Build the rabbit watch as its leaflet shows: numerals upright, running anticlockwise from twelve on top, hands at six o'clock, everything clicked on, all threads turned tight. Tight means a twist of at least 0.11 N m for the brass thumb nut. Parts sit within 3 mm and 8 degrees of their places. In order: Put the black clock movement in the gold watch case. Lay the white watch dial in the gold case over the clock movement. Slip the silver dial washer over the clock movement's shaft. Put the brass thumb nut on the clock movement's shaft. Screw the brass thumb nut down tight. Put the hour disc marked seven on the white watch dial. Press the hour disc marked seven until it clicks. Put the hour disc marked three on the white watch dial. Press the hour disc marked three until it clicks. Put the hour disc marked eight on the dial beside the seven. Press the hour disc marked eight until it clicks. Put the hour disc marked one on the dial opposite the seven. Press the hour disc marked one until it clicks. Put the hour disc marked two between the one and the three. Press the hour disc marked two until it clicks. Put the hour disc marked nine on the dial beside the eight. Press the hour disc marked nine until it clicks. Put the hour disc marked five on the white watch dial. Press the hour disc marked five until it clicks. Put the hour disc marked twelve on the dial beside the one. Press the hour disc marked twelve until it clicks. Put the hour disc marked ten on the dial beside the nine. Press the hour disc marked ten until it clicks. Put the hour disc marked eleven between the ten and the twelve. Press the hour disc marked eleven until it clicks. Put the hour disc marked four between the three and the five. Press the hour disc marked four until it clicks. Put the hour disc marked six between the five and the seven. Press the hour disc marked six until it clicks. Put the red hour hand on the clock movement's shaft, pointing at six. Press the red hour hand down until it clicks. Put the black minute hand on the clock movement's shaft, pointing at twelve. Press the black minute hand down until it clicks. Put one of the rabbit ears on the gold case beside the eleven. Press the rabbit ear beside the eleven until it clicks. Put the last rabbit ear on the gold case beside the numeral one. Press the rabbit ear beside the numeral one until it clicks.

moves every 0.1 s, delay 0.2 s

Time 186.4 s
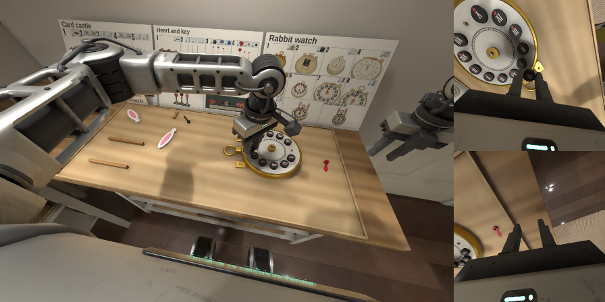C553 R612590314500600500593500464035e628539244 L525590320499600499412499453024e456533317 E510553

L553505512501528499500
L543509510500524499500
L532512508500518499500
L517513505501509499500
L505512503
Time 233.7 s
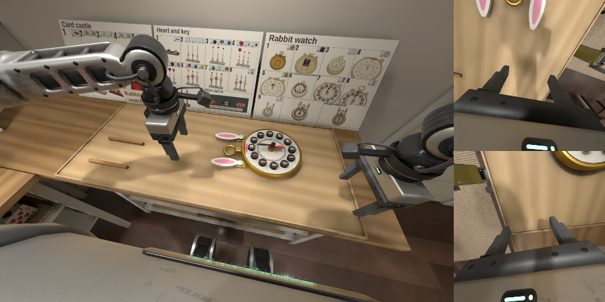C553 R576590285500600500509500600080e630536237 L468583317500600500492500400080e398531299 E510553

hold
hold
hold
hold
hold
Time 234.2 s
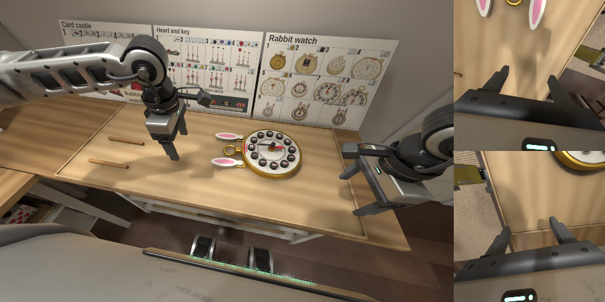C553 R576590285500600500509500600080e630536237 L468583317500600500493500400080e398531300 E510553

done
